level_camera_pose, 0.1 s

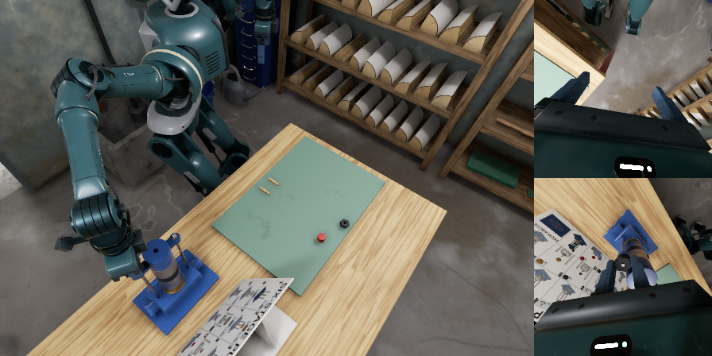R -262 676 276, 0 100 0, -36 0 93, 27. L 5 664 1083, 0 100 0, 16 0 99, 110. Base. Camera 937, 2 79 61, 100 -2 0
R434669319500600500464500593027 L501666521500600500516500599110 B500500500

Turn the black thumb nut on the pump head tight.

R434669319500600500472500596019
